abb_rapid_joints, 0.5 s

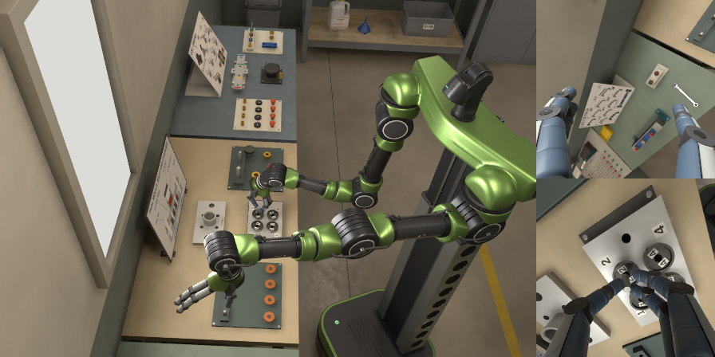R joints 26 -1 106 -14 -67 -157, 468 -437 930, 0 0 -100, -68 74 0, 8, tips 0 -10 146, 12 18 147, -12 11 148. L joints -4 92 12 3 -115 4, 845 160 1351, 49 -4 -87, -87 -1 -49, 126, tips 0 75 145, 12 -74 147, -12 -74 147. Torso joints 737. Base. Camera 972 828 2561, -27 -63 -73, -93 35 4
T_ROB_R: MoveAbsJ [26.0,-0.6,105.6,-14.5,-67.5,-157.4], vmax, fine, tool0;
T_ROB_R: g_MoveTo 7.8;
T_ROB_R: Set_thumb [0.0,-10.3,145.6];
T_ROB_R: Set_index [11.5,18.0,146.7];
T_ROB_R: Set_middle [-11.5,11.3,147.9];
T_ROB_L: MoveAbsJ [-4.2,92.5,12.2,2.9,-114.7,4.4], vmax, fine, tool0;
T_ROB_L: g_MoveTo 126.1;
T_ROB_L: Set_thumb [0.0,75.2,145.4];
T_ROB_L: Set_index [11.5,-74.1,146.5];
T_ROB_L: Set_middle [-11.5,-74.1,146.5];
Set_torso [736.9];
Set_base [0.0,0.0,0.0];

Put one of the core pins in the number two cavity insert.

T_ROB_R: MoveAbsJ [27.7,1.1,103.4,-10.9,-69.5,-158.9], vmax, fine, tool0;
T_ROB_R: g_MoveTo 0.0;
T_ROB_R: Set_thumb [0.0,-5.4,143.8];
T_ROB_R: Set_index [11.5,18.1,146.6];
T_ROB_R: Set_middle [-11.5,3.4,144.8];
Set_base [0.0,-0.1,0.0];
